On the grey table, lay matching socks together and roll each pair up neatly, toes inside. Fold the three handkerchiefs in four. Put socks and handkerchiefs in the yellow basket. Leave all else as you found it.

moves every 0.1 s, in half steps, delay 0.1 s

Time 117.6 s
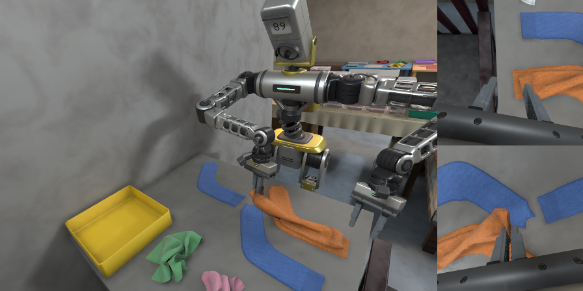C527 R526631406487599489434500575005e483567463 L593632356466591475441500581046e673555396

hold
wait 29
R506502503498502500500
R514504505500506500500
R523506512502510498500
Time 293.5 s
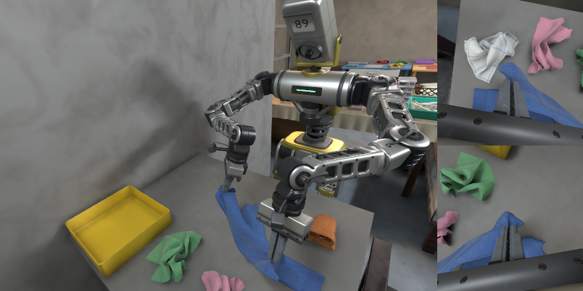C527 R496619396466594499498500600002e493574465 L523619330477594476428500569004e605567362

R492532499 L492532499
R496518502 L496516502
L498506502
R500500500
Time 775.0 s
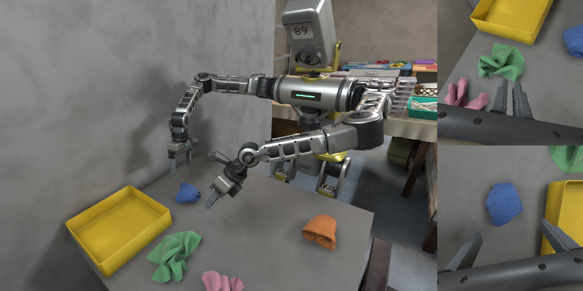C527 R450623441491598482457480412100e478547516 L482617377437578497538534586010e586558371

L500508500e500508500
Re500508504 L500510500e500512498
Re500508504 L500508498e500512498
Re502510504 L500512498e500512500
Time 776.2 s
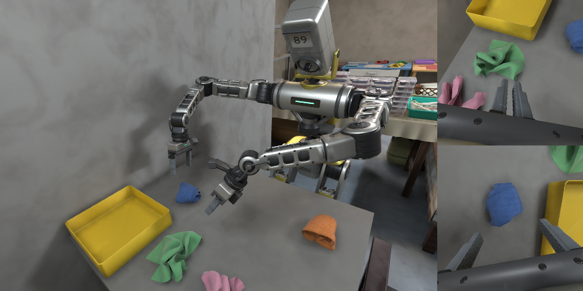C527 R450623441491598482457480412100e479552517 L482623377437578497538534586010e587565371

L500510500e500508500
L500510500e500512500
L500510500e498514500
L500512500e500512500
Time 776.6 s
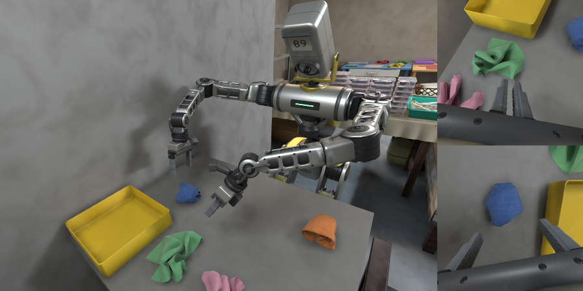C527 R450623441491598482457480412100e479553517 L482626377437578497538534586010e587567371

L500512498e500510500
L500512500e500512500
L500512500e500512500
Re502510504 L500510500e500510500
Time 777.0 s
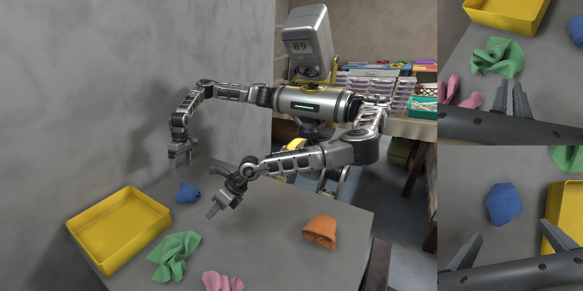C527 R450623441491598482457480412100e479555518 L482628377437578497538534586010e587570371

L500510500e500510500
L500510502e500512500
L500510500
Re500508502 L500510500e500510500
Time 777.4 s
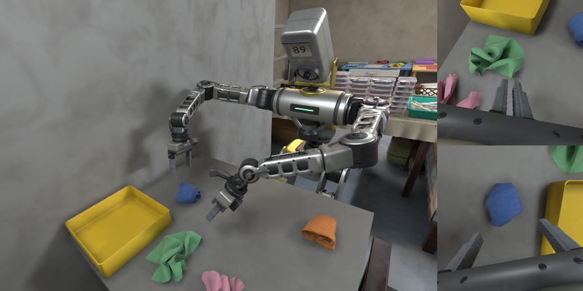C527 R450623441491598482457480412100e479557518 L482630377437578497538534586010e587572371

Re502510502 L500510498e500510500
L500512500e500510500
L500510500e500508500
L500508500e500508500
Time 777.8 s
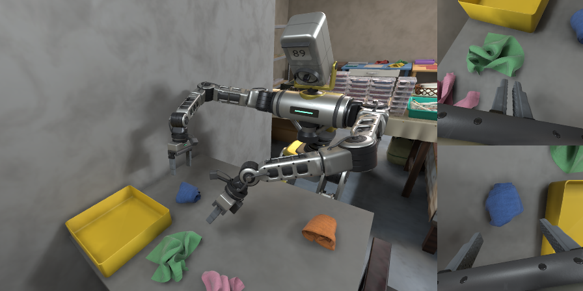C527 R450623441491598482457480412100e480559518 L482633377437578497538534586010e587575371

L500510500e500512500
L500510500
L500508500
Re500508502 L500508500e500508500
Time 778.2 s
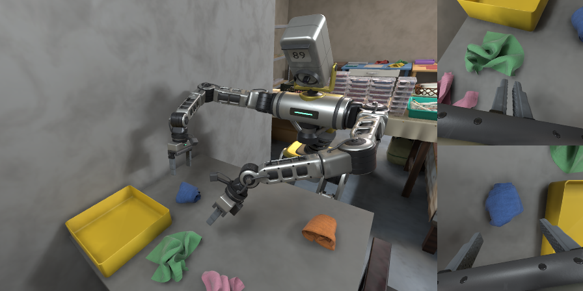C527 R450623441491598482457480412100e480560518 L482635377437578497538534586010e587577371

Re502510502 L500510500e500510500
L500508500e498512500
L500506500
L500506500
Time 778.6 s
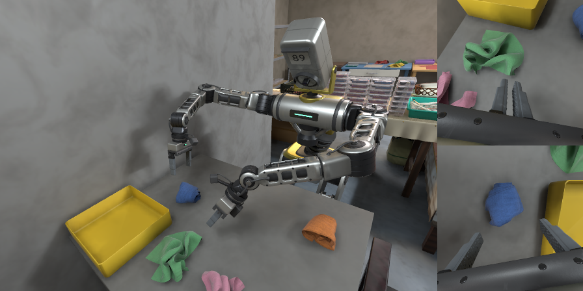C527 R450623441491598482457480412100e480561518 L482636377437578497538534586010e587579371

Re500508502 L500508500e500506500
L500508500
Re502508502 L500506500e500506500
L500506500e500506500
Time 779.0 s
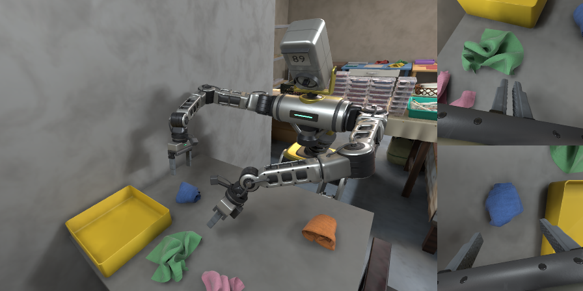C527 R450623441491598482457480412100e480562519 L482638377437578497538534586010e587580371

L500506500e500506500
L500504500e500502500
Le500502500
L500504500
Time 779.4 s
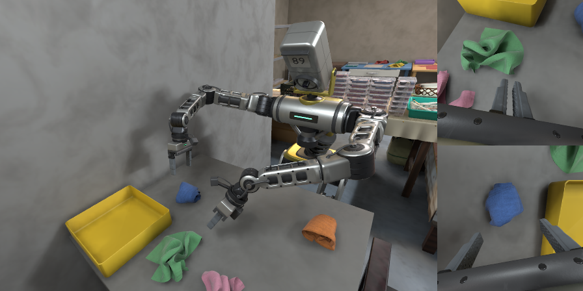C527 R450623441491598482457480412100e480563519 L482639377437578497538534586010e587581371

L500504500
L500504500
Re500506502 Le500506500
L500502500
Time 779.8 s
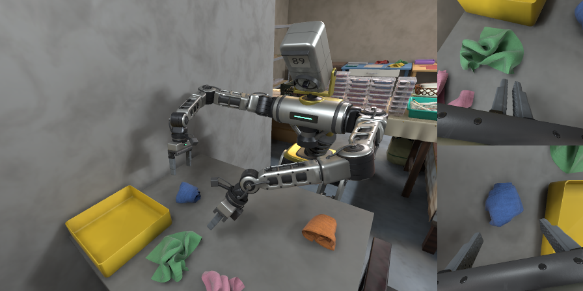C527 R450623441491598482457480412100e480563519 L482640377437578497538534586010e587581371

L500502500
Re502502500 Le500502500
L500502500
hold
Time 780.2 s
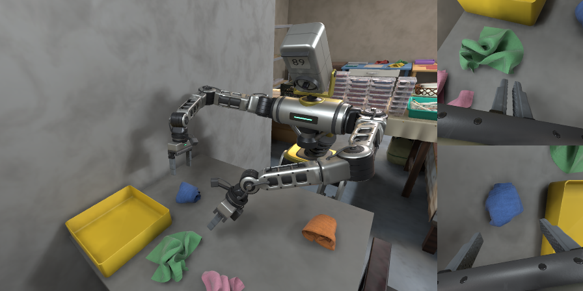C527 R450623441491598482457480412100e480564519 L482640377437578497538534586010e587582371

hold
hold
hold
L496504500500502500520
L490506499500504500500
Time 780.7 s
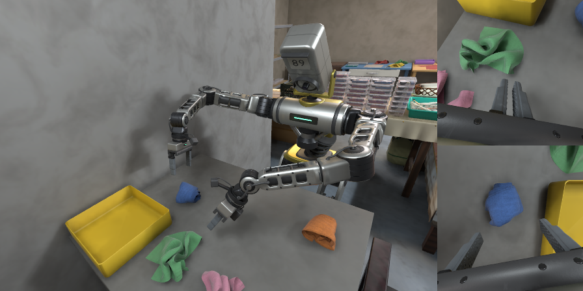C527 R450623441491598482457480412100e480564519 L482640377437578497538534586010e587582371

L482512500500508500500
L476518500500510500500
L474524499500512500500
L474522497500512500500
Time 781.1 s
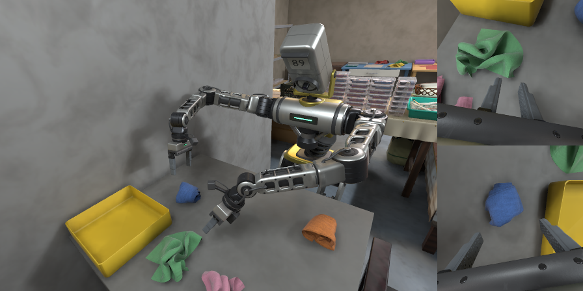C527 R450623441491598482457480412100e480564519 L478643376437578500542534584030e584586374

L476524500500508500500
L480526500498504500500
L482528502
L482528500
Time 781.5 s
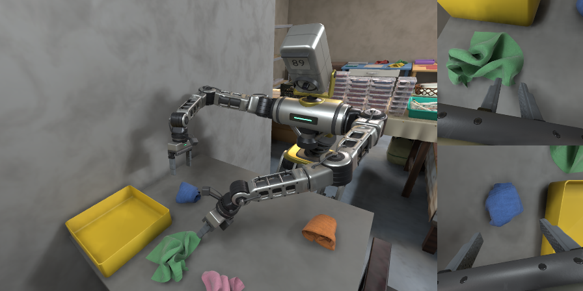C527 R450623441491598482457480412100e480564519 L474647376438578504547534581030e578592380

L488522501
L492514501
hold
hold
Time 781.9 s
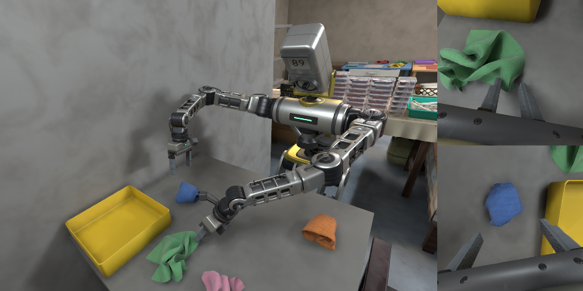C527 R450623441491598482457480412100e480564519 L471652376438578503547534581030e575595385

hold
hold
hold
L500502498500500500497
hold
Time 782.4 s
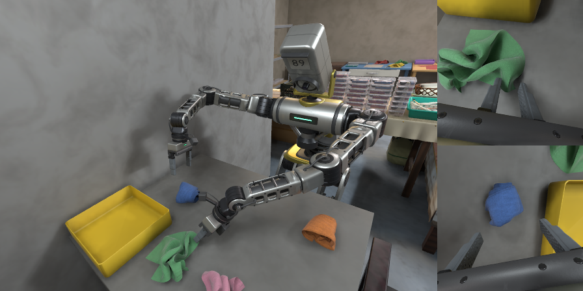C527 R450623441491598482457480412100e480564519 L470653377438578503547534581030e575595385

L500502500502500500497
L500502502
L500502500500500500497
hold
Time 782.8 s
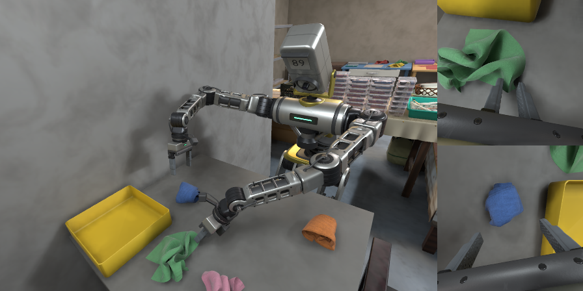C527 R450623441491598482457480412100e480564519 L470653376438578504547534581024e575596385

L500500500500500500497
hold
L500500500500500500497
hold
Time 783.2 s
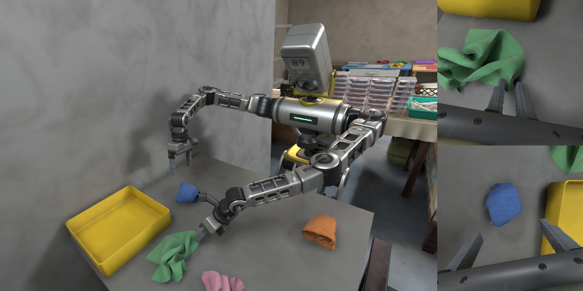C527 R450623441491598482457480412100e480564519 L470653376438578504547534581018e575596385

L500500500500500500497
hold
L500500500500500500497
hold
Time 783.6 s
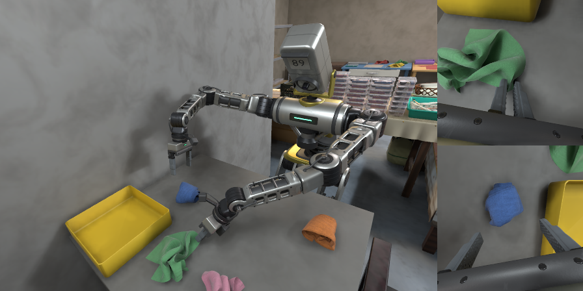C527 R450623441491598482457480412100e480564519 L470653376438578504547534581012e575596385

L500500500500500500497
hold
L500500500500500500497
hold
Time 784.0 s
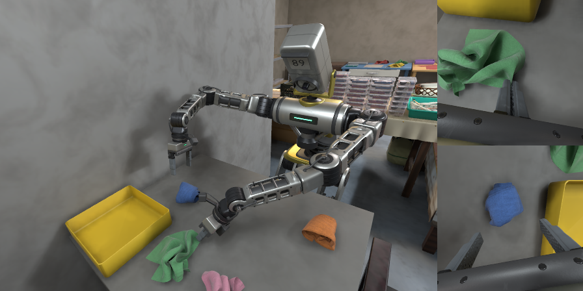C527 R450623441491598482457480412100e480564519 L470653376438578504547534581002e575596385

hold
L500500500500500500508
hold
hold
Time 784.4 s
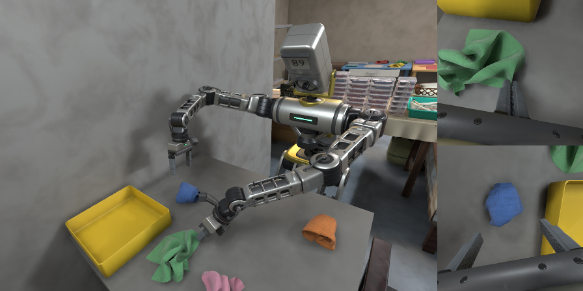C527 R450623441491598482457480412100e480564519 L470653376437578504547534581002e575596385

hold
L508496501
L518490504
L533482509
L547476515e544462444
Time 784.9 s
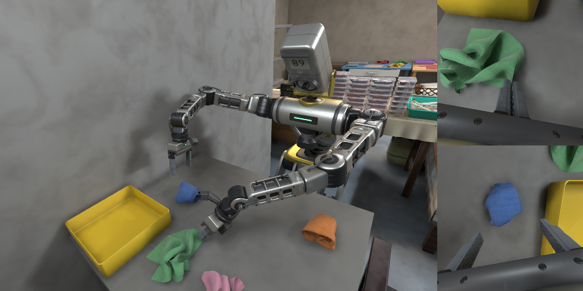C527 R450623441491598482457480412100e480564519 L473652377437578504547534581002e577595382

L555478517
L556484520500502498500
L556490520500506496500
L556494520502508496500
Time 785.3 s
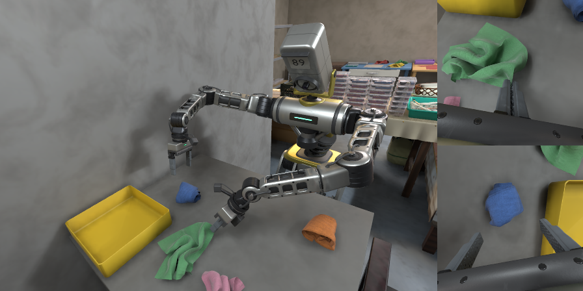C527 R450623441491598482457480412100e480564519 L484647381438578504548534581002e587587371

L556494520502508496500
L556496520503508494500
L557496518501508494500
L557496518500508496500e536480479
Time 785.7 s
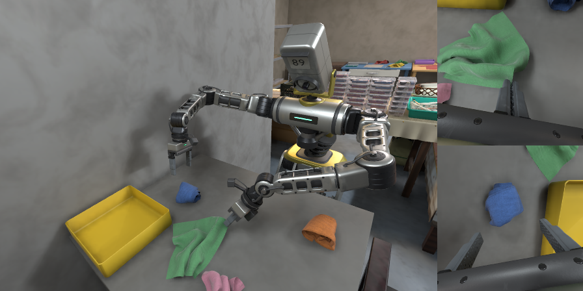C527 R450623441491598482457480412100e480564519 L497646385441580508554532578002e596584365

L556496520502508496500
L556496522503508494500
L558498520501508494500
L558498520500506496500
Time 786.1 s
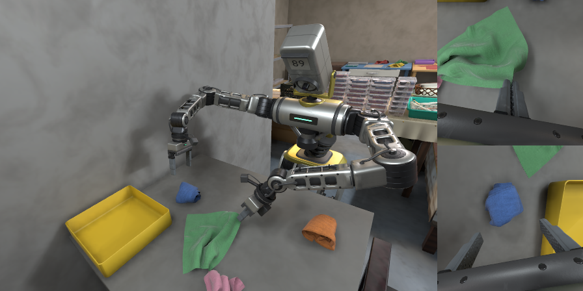C527 R450623441491598482457480412100e480564519 L509645389444582512559529575002e605581360

L556498520502506496500
L558498522503508494500
L558500522501508494500
L558500522500508496500e537488492
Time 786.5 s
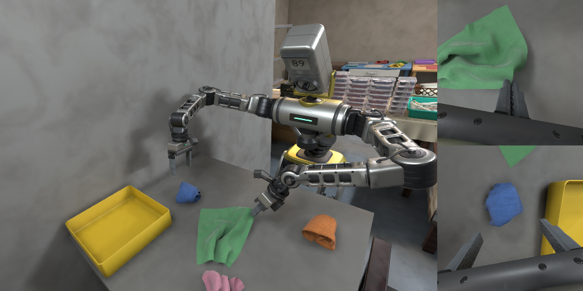C527 R450623441491598482457480412100e480564519 L522645393447583516564527572002e614580358

L558498522500508496500
L560498522502508496500
L560500522503508494500
L560500522501508494500
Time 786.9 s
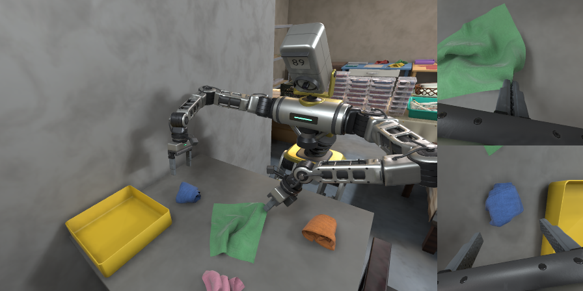C527 R450623441491598482457480412100e480564519 L534645398450585519568524569002e622578356

L560500524501508494500
L558500524502506496500
L545500516502504496500
L527500511500504498500
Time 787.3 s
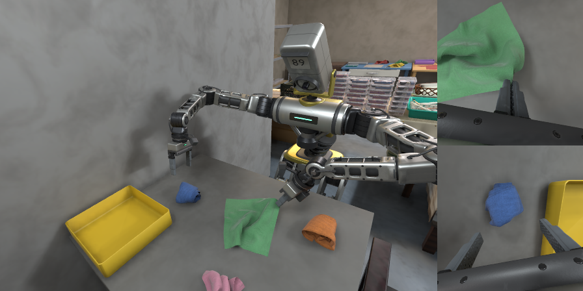C527 R450623441491598482457480412100e480564519 L547644403454586522572522566002e631578355

L512500505
hold
hold
hold
R510500497500498498460
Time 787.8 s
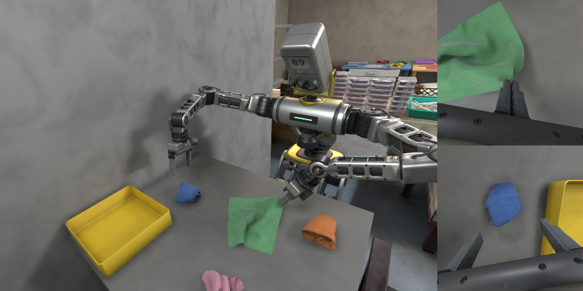C527 R450623441491598482457480412100e480564519 L549645404455586523573521565002e634578355

R525502494500496496460
R547504491503490490460
R564508486503486486461
R570512485504484484500
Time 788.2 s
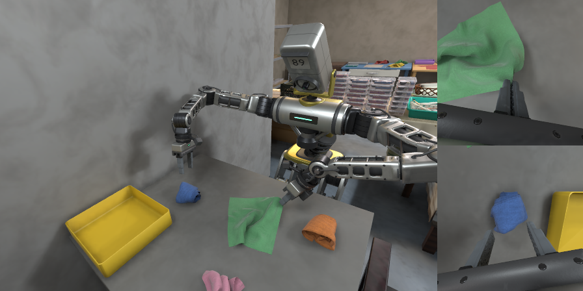C527 R455624440495598482459482410058e480564518 L549644404455586523573521565002e633578355

R570514485504484484500
R568518485504484484500
R564522484504484484500
R562524486504484482500e496502476
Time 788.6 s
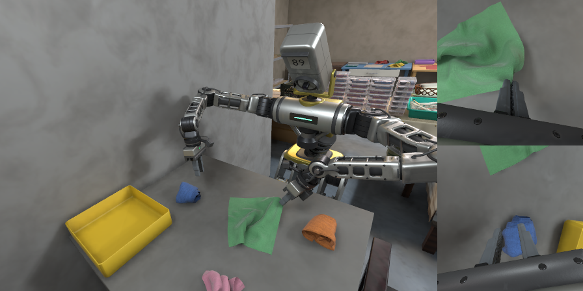C527 R472627436510598486470489405028e479565515 L549644404455586523573521565002e633578355

R560526486504484484500
R560528486504484484500
R558530486504484484500
R554530487504486484500
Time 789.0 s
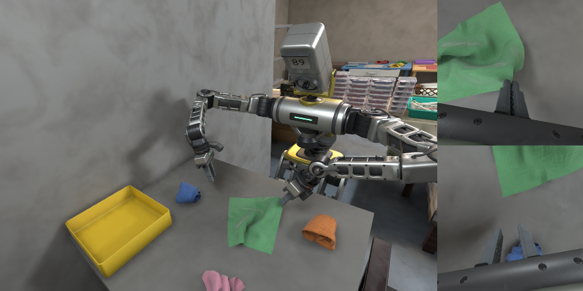C527 R485633433523597491480495402028e479566510 L549645404455586523573521565002e633578355

R552532487504486484500
R552534487503488488500e499510468
R550538487503492492500 Le496494502
R545544488
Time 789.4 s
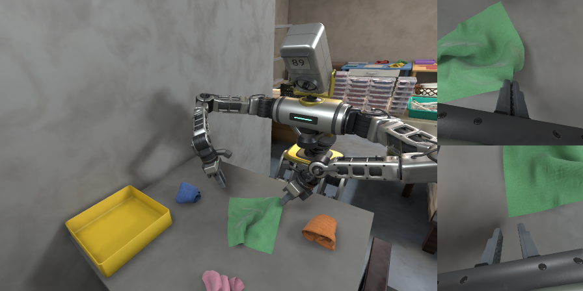C527 R496640431533594496490499401028e478569503 L549645404455586523573521565002e633578355

R541548490 L500500500
R531538491
R519524494
R506512499
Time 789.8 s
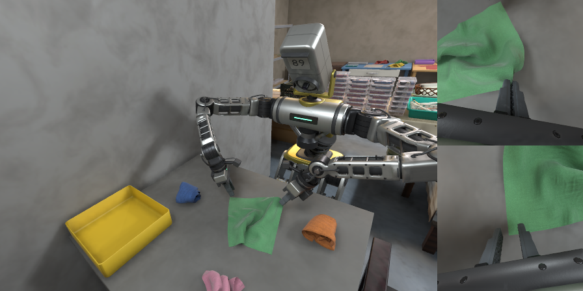C527 R504649428534594497490500400028e478572498 L549645404455586523573521565002e633577355

R502504500
hold
hold
R498502500
R498508500
